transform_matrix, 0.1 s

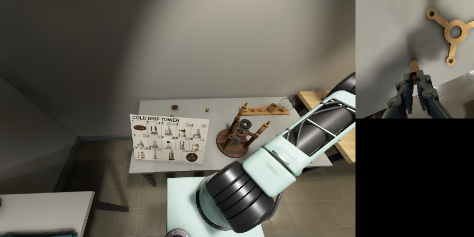R 316 -558 859, 0 0 -100, -18 -98 0, 9. Base. Camera -8 133 1575, 58 -2 -82, -4 -100 0
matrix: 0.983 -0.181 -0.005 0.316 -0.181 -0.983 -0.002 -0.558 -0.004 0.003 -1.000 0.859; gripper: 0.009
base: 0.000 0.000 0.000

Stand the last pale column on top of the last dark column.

matrix: 0.983 -0.181 -0.006 0.316 -0.181 -0.983 -0.002 -0.558 -0.005 0.003 -1.000 0.862; gripper: 0.000
